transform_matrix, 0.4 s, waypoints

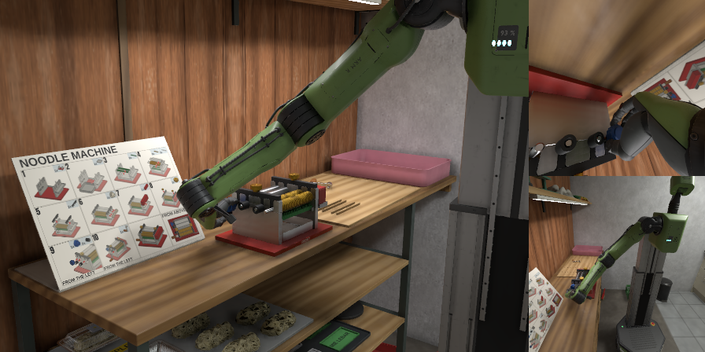R 68 -646 104, -99 -6 9, -3 -61 -79, 24, tips 18 28 123, 25 66 124, 3 68 124, -10 43 56. Base. Camera 1084 137 469, -81 -54 -22, -55 83 0
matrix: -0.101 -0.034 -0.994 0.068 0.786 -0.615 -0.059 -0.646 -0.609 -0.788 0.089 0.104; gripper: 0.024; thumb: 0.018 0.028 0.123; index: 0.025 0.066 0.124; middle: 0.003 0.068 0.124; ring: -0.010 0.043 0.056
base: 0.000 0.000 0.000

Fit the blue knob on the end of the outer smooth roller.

matrix: -0.104 -0.052 -0.993 0.058 0.771 -0.635 -0.048 -0.645 -0.629 -0.770 0.106 0.105; gripper: 0.009; thumb: 0.021 0.070 0.102; index: 0.021 0.044 0.116; middle: 0.005 0.044 0.114; ring: -0.010 0.042 0.057
base: 0.000 0.000 -0.001
